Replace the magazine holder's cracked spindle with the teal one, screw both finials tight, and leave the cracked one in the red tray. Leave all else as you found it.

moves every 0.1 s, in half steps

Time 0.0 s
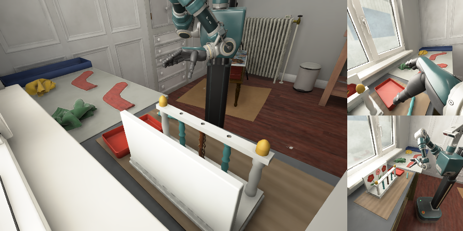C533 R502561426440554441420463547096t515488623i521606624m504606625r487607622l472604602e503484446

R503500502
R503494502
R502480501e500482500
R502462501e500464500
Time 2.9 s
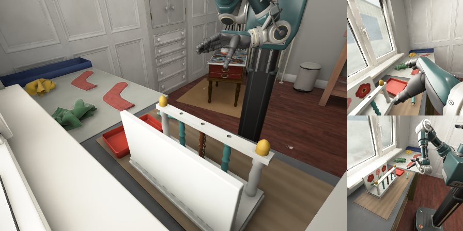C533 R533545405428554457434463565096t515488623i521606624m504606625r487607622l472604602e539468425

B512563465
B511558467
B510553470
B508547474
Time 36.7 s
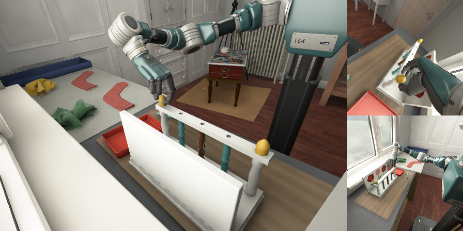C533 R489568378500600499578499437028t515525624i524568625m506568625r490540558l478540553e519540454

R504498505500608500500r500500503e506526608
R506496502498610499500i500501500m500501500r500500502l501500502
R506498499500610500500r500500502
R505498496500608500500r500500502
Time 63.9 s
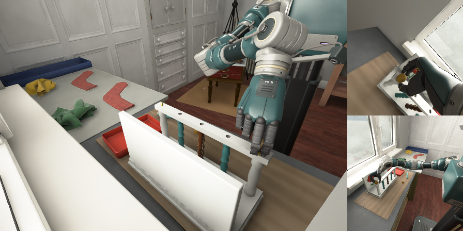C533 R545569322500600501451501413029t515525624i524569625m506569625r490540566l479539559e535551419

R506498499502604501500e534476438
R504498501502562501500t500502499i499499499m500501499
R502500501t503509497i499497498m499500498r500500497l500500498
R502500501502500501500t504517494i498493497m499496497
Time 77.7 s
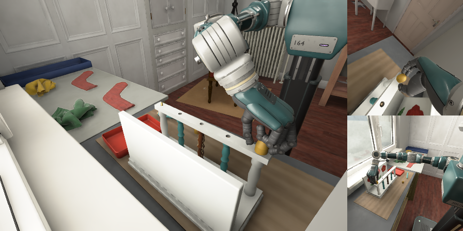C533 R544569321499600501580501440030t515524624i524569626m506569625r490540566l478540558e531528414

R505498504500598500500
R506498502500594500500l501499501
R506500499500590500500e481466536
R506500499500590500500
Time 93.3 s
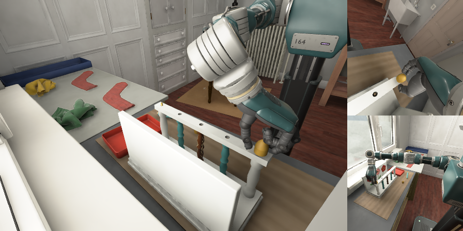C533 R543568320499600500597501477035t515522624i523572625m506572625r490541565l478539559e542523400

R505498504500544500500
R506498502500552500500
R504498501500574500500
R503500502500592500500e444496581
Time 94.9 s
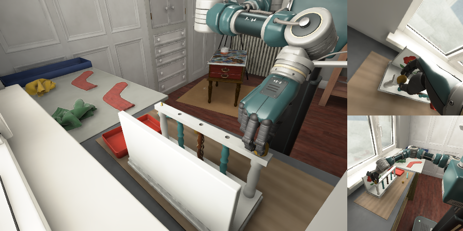C533 R544569321500600501418500443021t513528625i524564626m506564625r490540566l478539559e531515412

R502500501502500501500t504513496i499497498m500498498r500500497l501500497
R502500501502496501500t504519494i499493497m500494497
R502498501500496500500r500500497l501500497
R500498500500476500500t503519494i498490497m500494498r500500497l501500498
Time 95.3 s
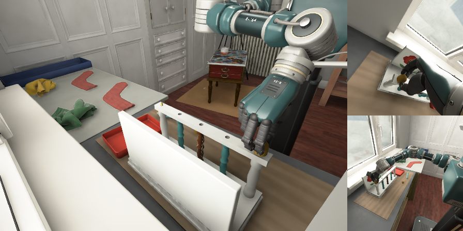C533 R544569321500600501418500443019t514530624i524564625m506563624r490540563l479539556e531515412

R501496498500436500500l500500498
R500494500500404500500r500500497l500500498
R500492500498394499500l500500498e467554560
R500492500498396499500r500501497l500501498e477544543
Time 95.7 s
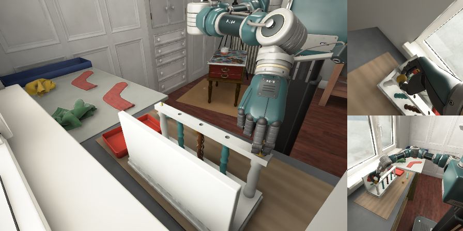C533 R544569321500600502461502408019t516530624i523565625m506562624r490540559l479539554e525520422

R501492498498402499500e488520526
R503490500497406500500i499488497m500494498r500501498l500501498
R503490500497408498500
R503490500497408498500
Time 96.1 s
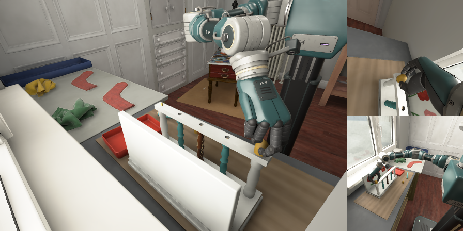C533 R544569321499600502518502402019t516531624i524565626m506563624r490541557l479541552e524524425

R503492500498406499500t500517494m500493497r499501499l500501499
R503492500498400499500
R503492500498398499500
R504500501498420499500e556486419
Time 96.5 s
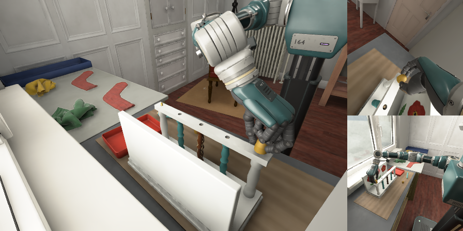C533 R544567321500600500576500435018t515531624i524565626m506563624r490542556l478542551e532528412

R503500500500452500500
R502498501499472502500
R503500502499476502500
R502500501500476500500
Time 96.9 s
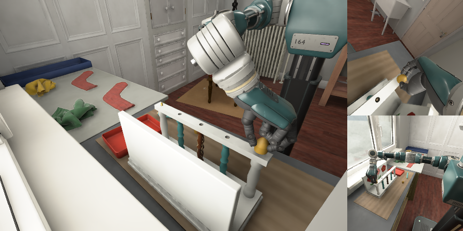C533 R543567321500600500594500467018t514531624i524564626m506563624r490542556l478542551e538525404

R503500500502476501500
R503500500500476503500
R502500501499476502500
R502502501500478500500t503517495r500501499
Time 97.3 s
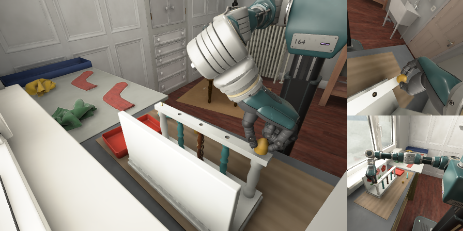C533 R543567320500600500599500484018t514531624i524565626m506563624r490542556l478542551e546522397

R505502504500480500500e587472438
Re568478453
R506500505500496503500e532490481
hold
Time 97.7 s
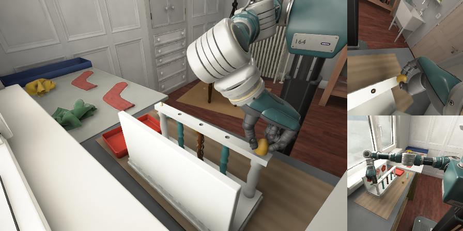C533 R543567320500600500600500493018t515530624i524565626m506563624r490543556l478542550e557518388

hold
R509478504e459506524
R519462504e436504542
R534470511500504500500e430512553
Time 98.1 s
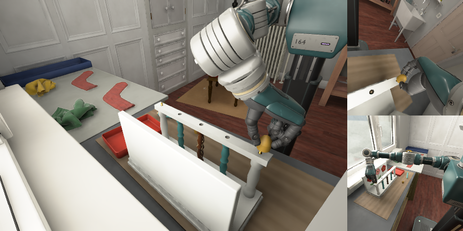C533 R544564320499600500600501493018t515530624i524565626m506563624r490543556l478542550e551519392

R552492514500506500500e441522548
R560504513500506500500e456524542
R557518511500514500500e465530533
R548538506500528500500e465540539
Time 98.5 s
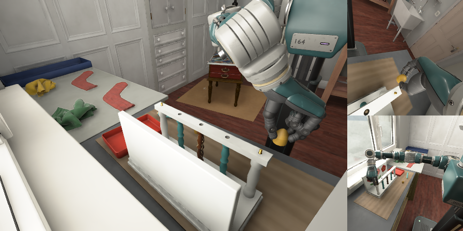C533 R555564322499600500599501487018t515530624i524565626m506563624r490543556l478542550e540523402

R538552506498536499500e465544543
R531556506498540499500
R528556506500540500500
R528556503500540500500
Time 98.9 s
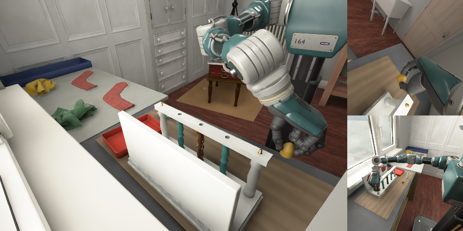C533 R561576323499600500592501461018t515530624i524564626m506563624r490543556l478542550e534532411

R528556503498540499500
R528558503498540499500
R528558503500540500500
R528558503500538500500
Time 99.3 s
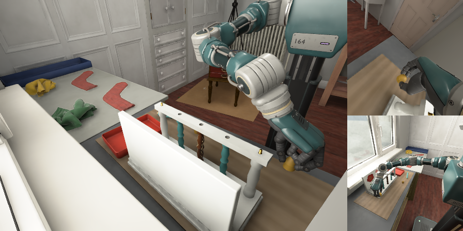C533 R567588324500600500577500436018t515530624i524564626m506563624r490543556l478542550e531538418

R526564502499538502500
R523574502499536502500
R518582503500526500500
R510580503500514500500
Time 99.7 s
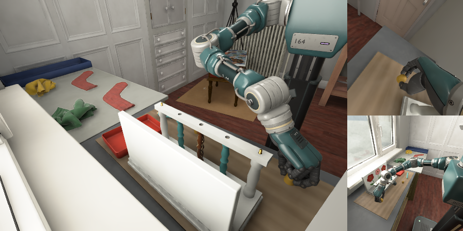C533 R571603325500600500560500420018t515530624i524564626m506563624r490543556l478542550e531545421

R504564501
R503544500
R503522500
hold
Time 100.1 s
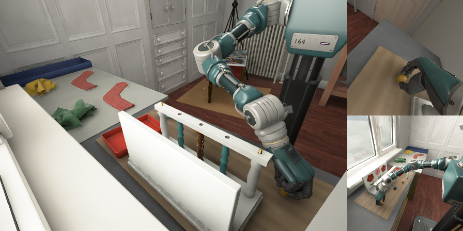C533 R571613325500600500558500419018t515530624i524564626m506563624r490543556l478542550e533550421

R502500501
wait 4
R500500500
hold
hold
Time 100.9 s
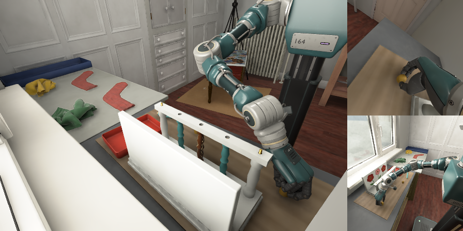C533 R571613325499600499558500419018t515530624i524564626m506563624r490543556l478542550e533550421

hold
R503500502
R502502501
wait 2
R504500501
hold
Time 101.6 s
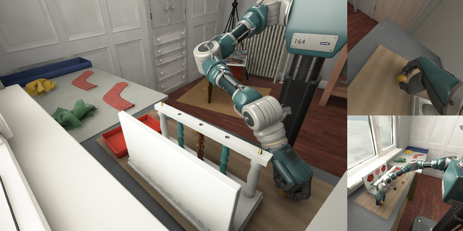C533 R571614325499600499558500419018t515530624i524564626m506563624r490543556l478542550e533551421

hold
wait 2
R503502500
Rt502516496i498487496m499492497
hold
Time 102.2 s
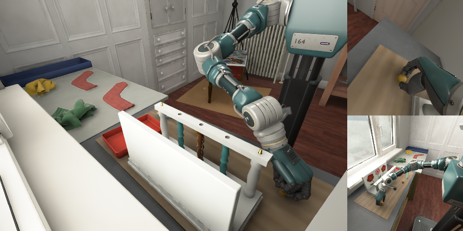C533 R571614325500600499558500419018t515530624i524564626m506562624r490543556l478542550e533551421

R502502501
Rt502518494i497489496m500494497
R502502501
hold
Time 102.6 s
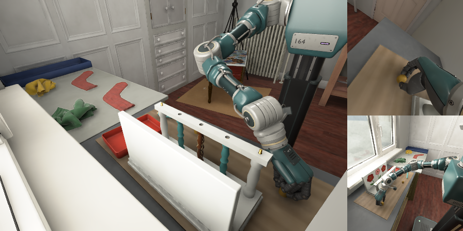C533 R571614325500600499558500419018t515530624i523564625m506562624r490543556l478542550e533551421

R502500501t502513496i499491497m500495498
Rt501504499i500497499m500498499
Rt500499500i501500500m500501500
Rt500499500i500501500
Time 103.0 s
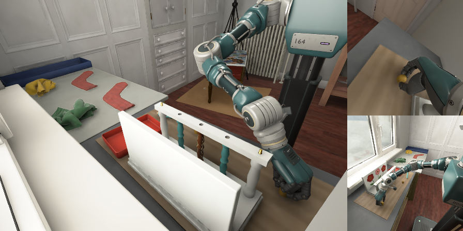C533 R571614325500600499558500419020t515529624i524565625m506563624r490543556l478542550e533551421

Rt500498500i500502500m500502500
Rt500498500i499502500m500502500
Rt500494500i499506500m500506500r500499501l500499501
Rt500493500i500507500m500508501r500499502l501497503
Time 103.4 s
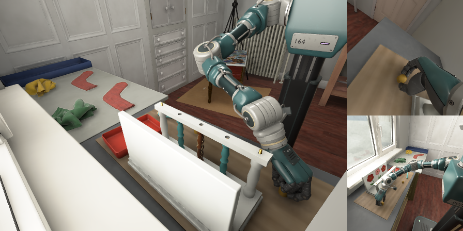C533 R571614325499600500558500419027t515526624i523568626m506566624r490542556l478541551e533551421

Ri500505500r500500505l500499504
Rr500499504l500499503
Rm500502501r500499507l501500506
hold
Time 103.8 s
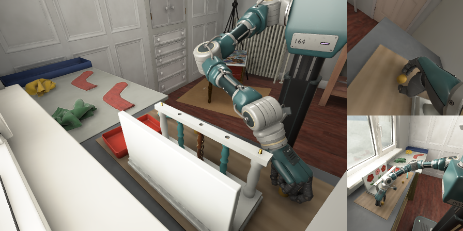C533 R571614325499600499558500419038t515520624i524573626m506572625r490541561l478539556e533551421

Rr500499504
hold
Rr500500501l500500501
R503496500
R506478499
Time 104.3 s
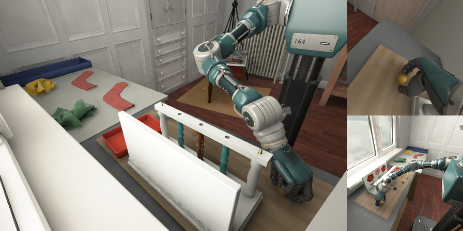C533 R571614325499600499558500419038t515520624i524573626m506573626r490540566l479539560e533551421

R507458500
R504438501
R502426501497502500500t500498500i500502500m500502500e482462504
R494426511492512501500
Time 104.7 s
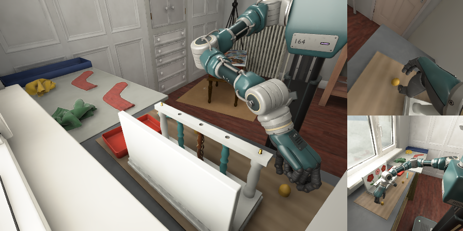C533 R571600325499600498557499418040t515519624i524574626m506574626r490540566l479539560e530545422

R486434522484522501500
R482444531480528500500
R480450533480530500500
R480454533479532502500
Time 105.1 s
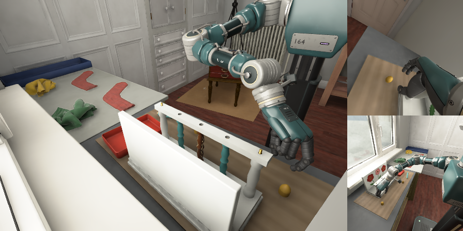C533 R567589331497599485540487409042t515518624i524575626m506575626r490540566l479539560e524541433

R482454531477532500500
R482454531477532500500
R480454530478532499500
R476456529481534498500
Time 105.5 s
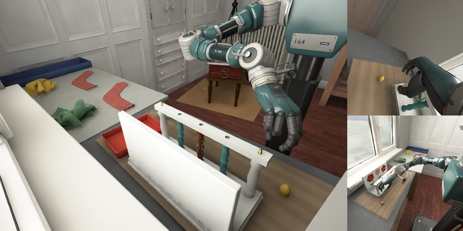C533 R562579337493595470518472406042t515518624i524575626m506575626r490540566l479539560e521544445

R472456527484536498500
R469456524488536499500
R466458522492536497500e498496516
R461464518499538494500
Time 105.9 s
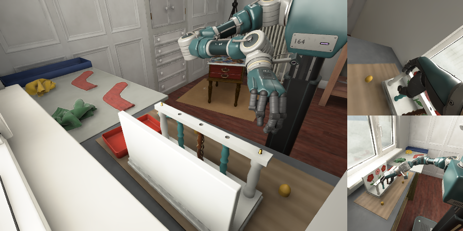C533 R556572341487593465497465406042t515518624i524575626m506575626r490540566l479539560e521546452

R459468514503538492500
R459470511507536490500
R457472507511534488500
R455476503514534488500
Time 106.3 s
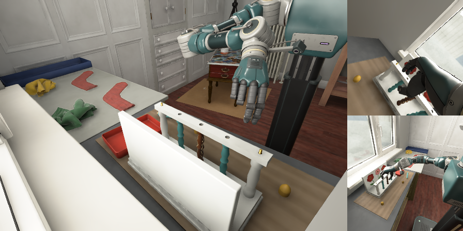C533 R546565343486595473470470409042t515518624i524575626m506575626r490540566l479539560e520543450

R454480501515532486500
R454482501518532486500
R453482502518530486500
R450484503518530486500
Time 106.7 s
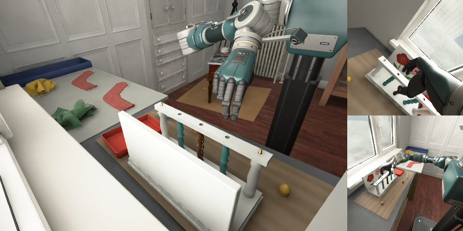C533 R535562344492599489445487417042t515518624i524575626m506575626r490540566l479539560e520539445

R446486505517530488500
R436490512514528488500e497476490
R428496519513524490500e494480508
R433504522508514493500
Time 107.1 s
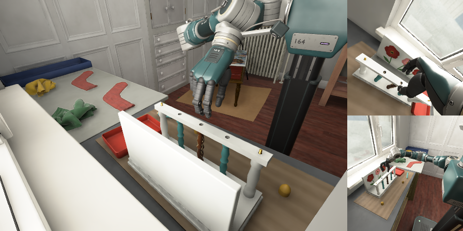C533 R521560347499600501430500429042t515518624i524575626m506575626r490540566l479539560e519535443

R450508520504506498500
R476508512
hold
hold
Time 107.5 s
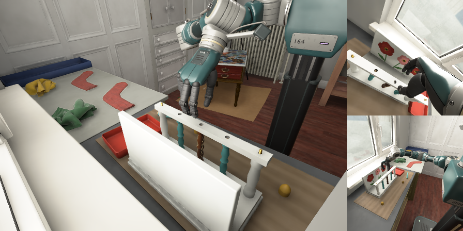C533 R515562349500600501429501430042t515518624i524575626m506575626r490540566l479539560e518535446

hold
hold
hold
R504516501
R506536502
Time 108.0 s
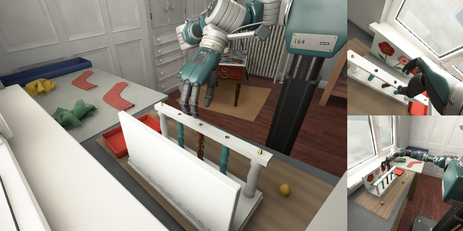C533 R516562349500600501429501429042t515518624i524575626m506575626r490540566l479539560e519535446

R508546503498500499500
R506544502
R504538501
R503530500
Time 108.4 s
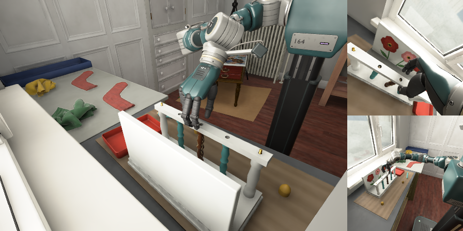C533 R517572350500600501429501429042t515518624i524575626m506575626r490540566l479539560e519540448

R503516500
hold
R503498500
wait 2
R502498501t501502500i500499500m500499500
Rt501507499i500496499m500496499r500500499l500500499
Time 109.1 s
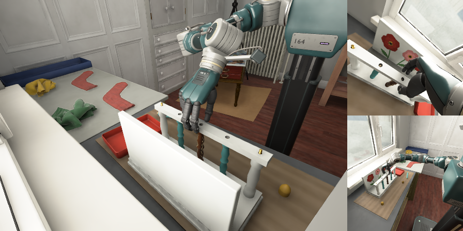C533 R516574350500600501429501429041t515519624i524575626m506575626r490540566l479539560e520541448

R502498501t500502500i500497500m500497500r500499500l500499500
Rt500504500i500495500m500495500r500500501
Rm500495500r500500501
Rt500503500i500495500m500495500
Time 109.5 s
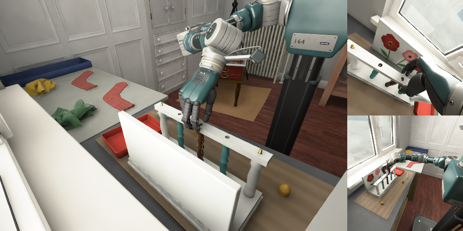C533 R516574350500600501429501429030t515524624i524569625m506568625r490540566l478538560e519541449

Rt500503500i500495500m500495500l500501500
Rt500503500i500495500m500495500
Rt500501500i500495500m500495500
Rt500504499i500498499m500498499r500500499
Rt501513497i499495498m500495497r500500497l501500498
